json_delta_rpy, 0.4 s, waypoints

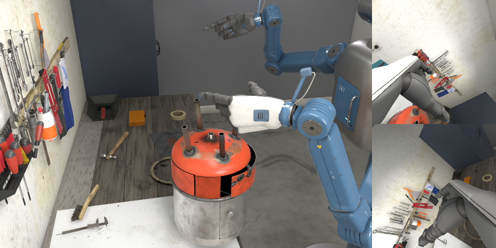R 640 -423 801, 89 44 -12, 41 -88 -25, 97, tips 21 -16 175, 22 143 178, 9 62 111, -15 57 100, -31 55 89. L 741 302 789, 25 -97 -6, -97 -26 4, 97, tips 21 16 175, 22 -143 178, 9 -62 106, -14 -57 94, -31 -55 85. Camera 966 1280 1218, -9 -88 -47, -99 11 -3

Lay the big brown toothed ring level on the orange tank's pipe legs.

{"right": {"position": {"x": -0.1, "y": 0.7, "z": -12.0}, "rotation": {"roll": -0.1, "pitch": -0.1, "yaw": 0.0}, "thumb": {"thumb_x": -0.2, "thumb_y": 0.2, "thumb_z": 0.1}, "index": {"index_x": -0.2, "index_y": 5.1, "index_z": -1.9}, "middle": {"middle_x": -0.1, "middle_y": 0.1, "middle_z": -5.2}, "ring": {"ring_x": 0.8, "ring_y": 0.4, "ring_z": -4.5}, "little": {"little_x": 0.6, "little_y": 0.2, "little_z": -3.7}}, "left": {"position": {"x": 0.3, "y": -0.7, "z": -12.3}, "rotation": {"roll": 0.0, "pitch": -0.1, "yaw": 0.0}, "thumb": {"thumb_x": -0.1, "thumb_y": -0.3, "thumb_z": 0.1}, "index": {"index_x": -0.2, "index_y": -5.1, "index_z": -1.9}, "middle": {"middle_x": 0.0, "middle_y": 0.0, "middle_z": -0.1}, "ring": {"ring_x": -0.1, "ring_y": 0.3, "ring_z": -0.1}, "little": {"little_x": 0.6, "little_y": -0.1, "little_z": 0.2}}}
